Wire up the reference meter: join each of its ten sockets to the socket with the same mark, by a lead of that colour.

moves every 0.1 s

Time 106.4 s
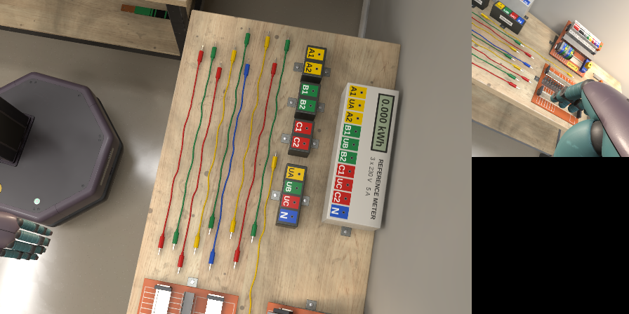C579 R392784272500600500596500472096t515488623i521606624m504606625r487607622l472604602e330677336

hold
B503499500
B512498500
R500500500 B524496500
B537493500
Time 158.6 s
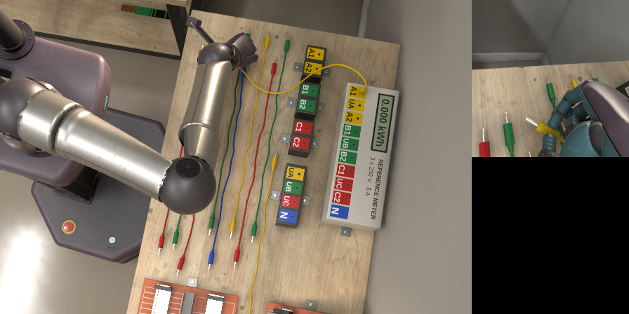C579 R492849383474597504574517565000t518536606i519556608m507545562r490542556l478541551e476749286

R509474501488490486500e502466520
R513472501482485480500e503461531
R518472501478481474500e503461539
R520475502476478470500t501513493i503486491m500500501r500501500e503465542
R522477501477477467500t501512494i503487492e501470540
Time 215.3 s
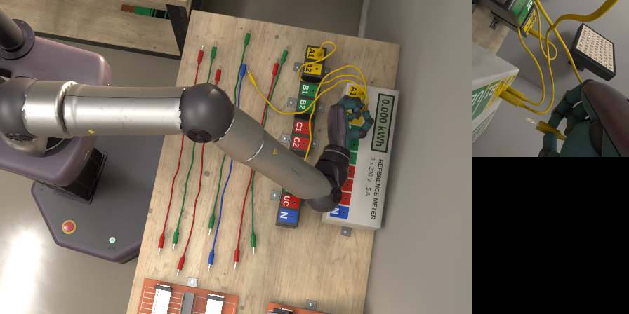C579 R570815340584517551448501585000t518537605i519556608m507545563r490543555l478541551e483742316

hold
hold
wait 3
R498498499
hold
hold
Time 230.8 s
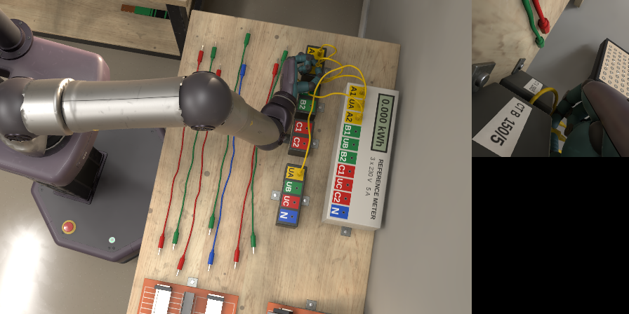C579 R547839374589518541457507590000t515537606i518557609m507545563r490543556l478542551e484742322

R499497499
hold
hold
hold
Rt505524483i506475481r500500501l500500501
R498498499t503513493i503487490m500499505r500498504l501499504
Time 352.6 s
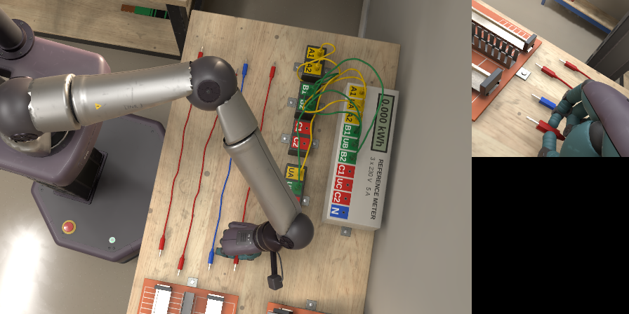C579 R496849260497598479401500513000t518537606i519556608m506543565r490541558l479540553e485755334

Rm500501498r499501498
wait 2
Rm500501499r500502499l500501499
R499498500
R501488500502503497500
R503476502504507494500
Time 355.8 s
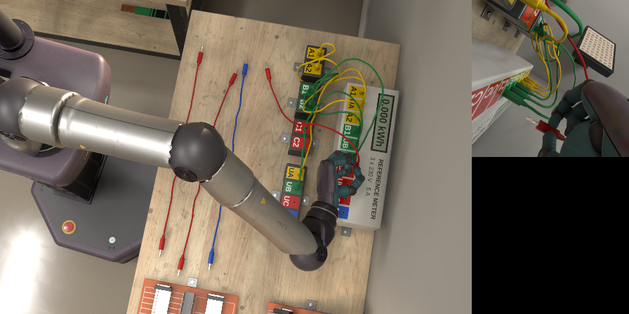C579 R564816308587519546453506588000t518537606i519556608m506545563r490543556l478542551e480742300

hold
hold
R499503500
R499508500
R499517500
R499523500
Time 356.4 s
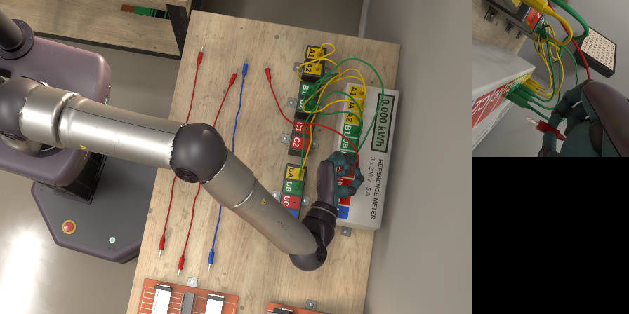C579 R564817308587519546452506588000t518537606i519556608m506545563r490543556l478542551e480744299

R498524500
R498520500
R498515500
R499511500
hold
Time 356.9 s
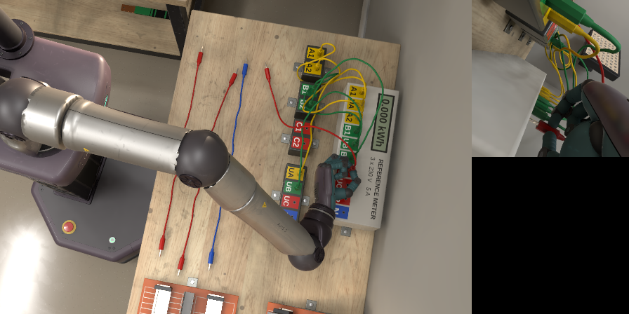C579 R564826309587519546452505588000t518537606i519556608m506545563r490543556l478542551e481751298

hold
hold
hold
hold
R498502499
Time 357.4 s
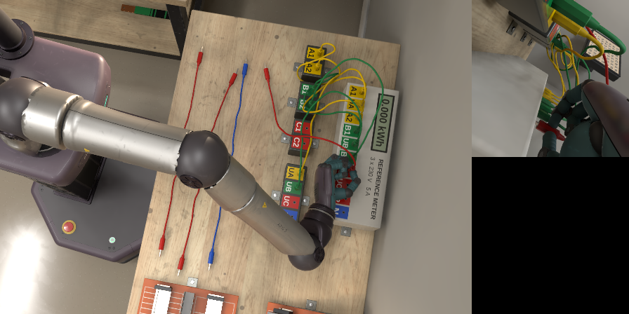C579 R564827309587519546453505588000t518537606i519556608m506545563r490543556l478542551e481751298

R498505499
R498508499
R498510500
R498512500
R498511500
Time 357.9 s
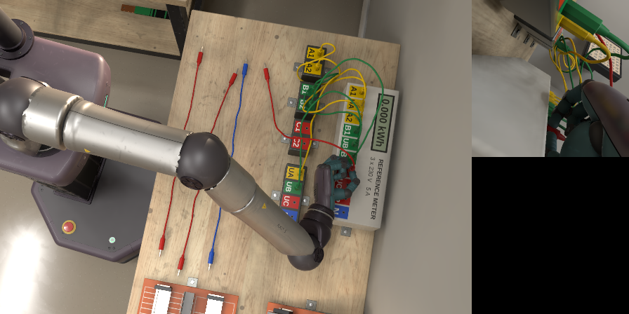C579 R564829309587519546452505588000t518537605i519556608m506545563r490543556l478542551e481753298

R498513499t503523484
R498515499500500500500
R498514499
R498509499t505524482i506475480
R498503499
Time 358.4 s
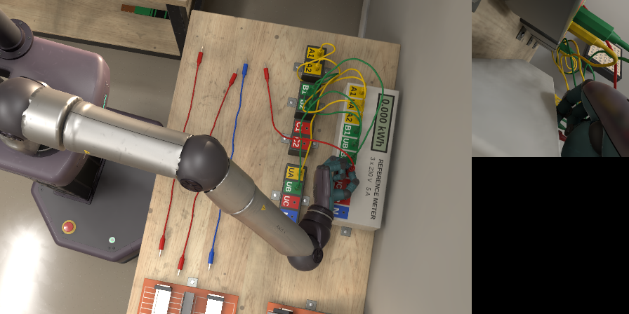C579 R564831309587518546452505588000t515537605i518557608m506545563r490543556l478542551e481756297

R499498499
R499497500
hold
hold
hold
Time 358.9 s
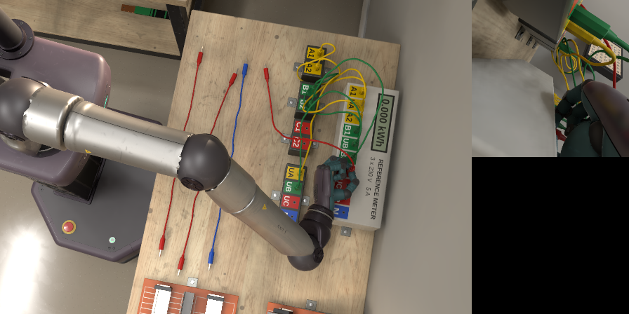C579 R564831309587519546452505588000t517537605i519557608m506545563r490543556l478542551e481755298

R498498499t502513492i503486491
Rt499500500i500499500
Rt500498500i500502500
R497496498500501500500t500496500i500504500
R493487498502503501500t500493501i499507499m500499503r500499502l500499501
R487476498504506503500t500493501i499507499m500499507r500497503l501497503
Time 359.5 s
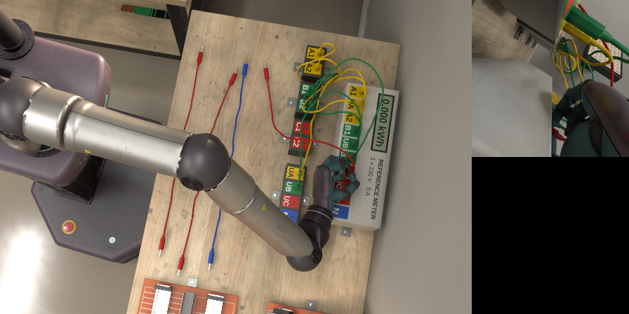C579 R563830308587519545453505588005t517533606i518561608m506545563r490543556l478542551e481753298

R478461502510514507500t500496500i499504499m500498507r500498506l500499504
R470450509515523510500t501500500i500501500m500499507r500499504l500499503
R465449519520531512500m500500505r500500503l501499506
R463454529521536514500r500500502
R462465538520539516500r500500502
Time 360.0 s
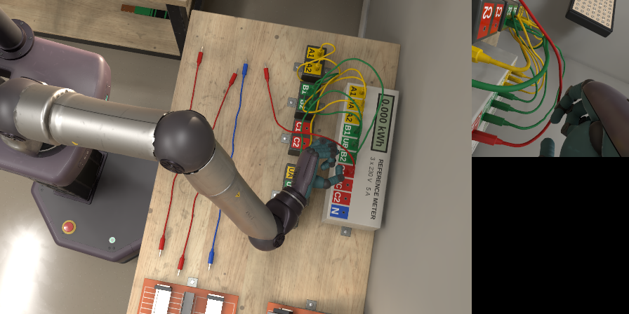C579 R553812312595523519485481597010t518530606i518565608m506543573r490540562l479539558e475726302

R461473545517540518500m500500501r500500502
R460482551514539520500r500500502
R460490555510537521500r500500502
R461498557508534522500r500500502
R463504557508531522500
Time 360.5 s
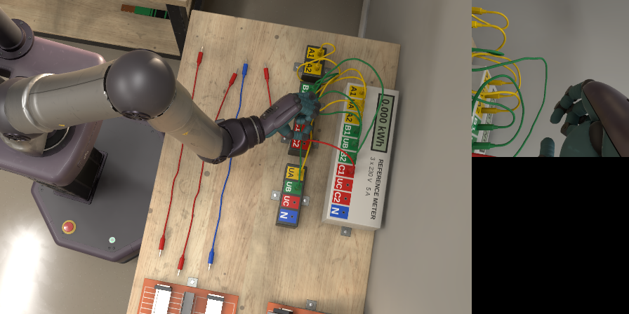C579 R540805329587545479538466586009t518530606i518565608m506543574r490540565l479539559e462702318

R465511556509529523500
R467517556512528523500
R469526556515529525500
R470534556519530526500
R472545554522530527500
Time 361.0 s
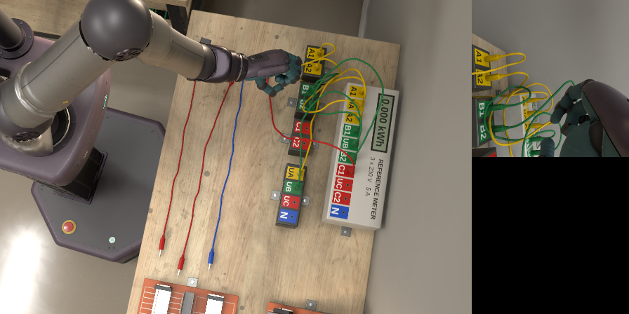C579 R525814354550577459581475553009t518530606i518565608m506543574r490540566l479539559e456696338

R475554550522530527500
R480562541520527524500
R485565531515523521500
R490560519510516516500
R494548510505510510500
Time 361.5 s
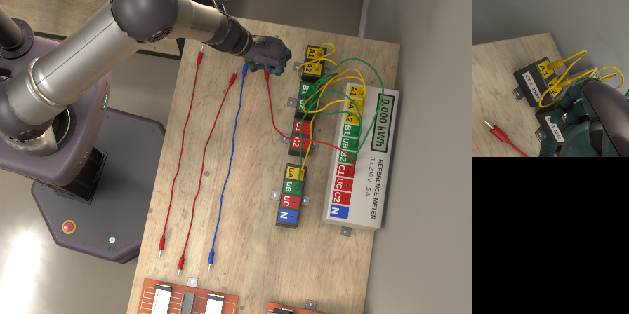C579 R516839371508596472599496516009t518530606i518565608m506543574r490540566l479539559e465709348

R497530503503505505500
hold
hold
R499500499500500500500
hold
hold
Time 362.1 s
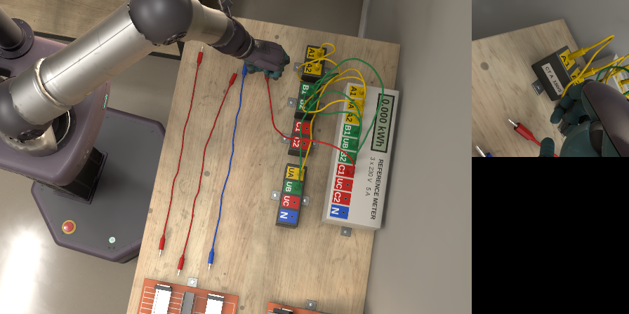C579 R515847372503596474599500511009t518530606i518565608m506543574r490540566l479539559e468715350

hold
R499503499507500501500
R500508498515499502500
R500517497526499504500e525517444
R500525497534498505500e535535411
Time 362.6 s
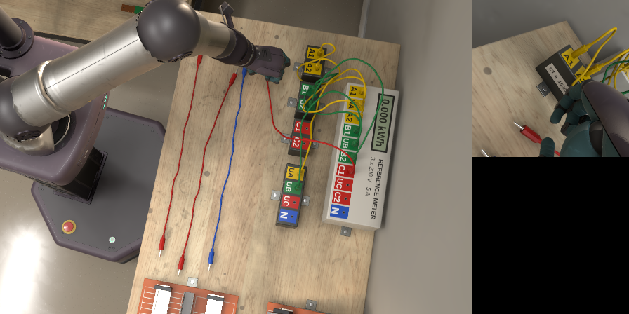C579 R516851373501600491599501512009t518530606i518565608m506543574r490540566l479539559e471717343

R500527497534499505500e533547404
R500525498527499503500t500502500i500498500
R500516500517500501500t500505500i501495500
R499509501
Ri501495500
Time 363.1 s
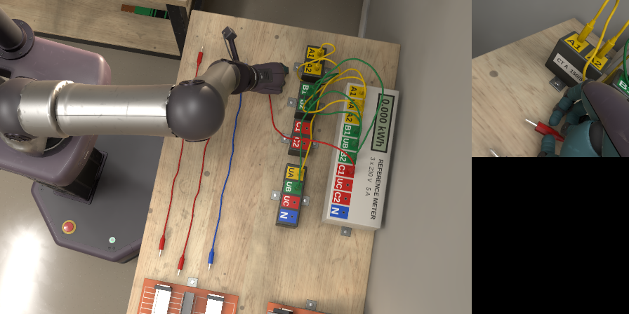C579 R516859373497598520599500513003t518534607i519561608m506543574r490540566l479539559e480732315

Ri500495500
Ri500495500
Rt500498499i500499499
Rt501510494i502490494m500500499r500500499l500501499
Rt502520487i504482487m500500497r500500497l500500498
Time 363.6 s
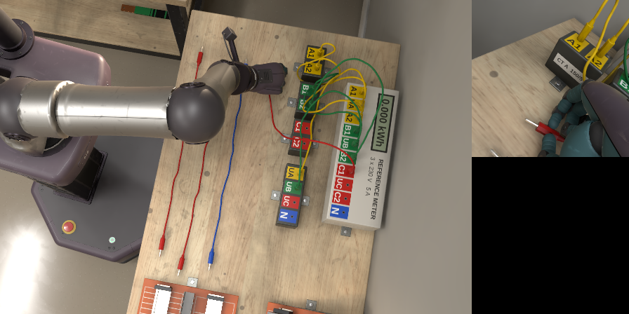C579 R516859373497598521599500513000t518535606i519557607m506543573r490540565l479539559e480733314

Rt503525483i505478483l501500497
Ri505477482m500500497r500500497l501500497
R499492500t504526481i506475481m500500497r500500497
R499483500m500500497r500500497l500500498
R499474500m500500497r500500497l500500498
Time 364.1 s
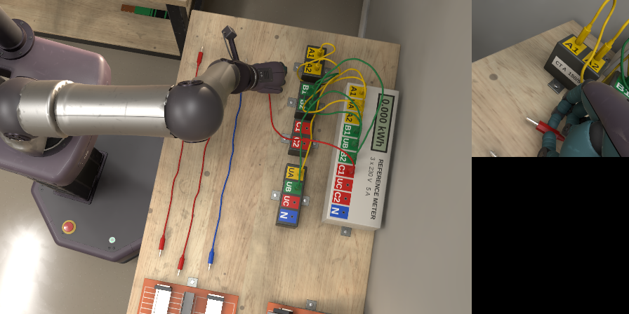C579 R516858373497598520599500513000t519537606i519556608m506543569r490540561l479539555e480731314

R499470499i506476480m500500497r500500497l500500498
R499476499
R499485499t503524482i506475479m500500497r500501498l500501498
hold
hold
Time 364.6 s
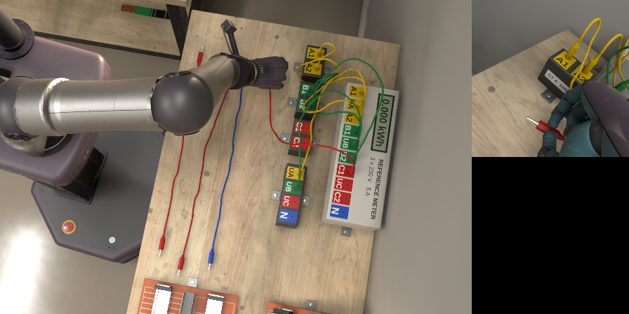C579 R516849374498598520599500513000t519538605i519557608m506543564r491541557l479540552e476723315

Rt502523483m500501498r499501499l500501499
hold
hold
R500489497498497500500m500501500r500501499l500501499
R502479495494493499500
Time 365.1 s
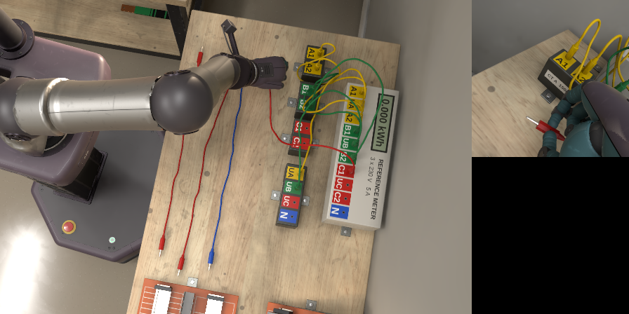C579 R516848373497598519599500515000t519538605i519557608m506545563r490542556l478541551e476722315

R506469490487484497500
R509465485481476495500
R513465480476469492500
R514468477473466489500
R514473476473464485500
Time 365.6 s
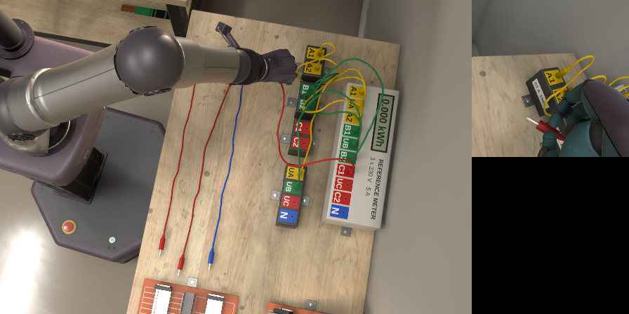C579 R521835365505599490587501549000t518538605i519557608m506545563r490542556l478542551e466706326

R514476476474464482500
R513480475477464480500
R513482474479464478500
R513484474481464476500t502523484i506475478r500501500
R513486474484463474500e503508449
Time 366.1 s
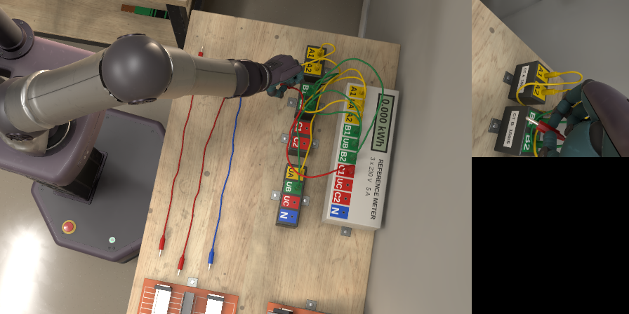C579 R528827354544585471551503586000t518538605i519557608m506545563r490543556l478542551e462702321

R513487475487463472500e505515439
R512489475490463471500
R512490475494465471500
R511492476496466472500
R512494476499466472500
